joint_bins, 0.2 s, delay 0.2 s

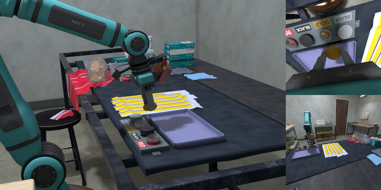R joints 6 -23 136 1 56 -2, 433 -38 89, 18 -1 -98, 8 100 0, 46. Camera -7 -1170 464, 33 90 -27, 93 -36 -5

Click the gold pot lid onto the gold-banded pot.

129 128 132 128 124 126 85
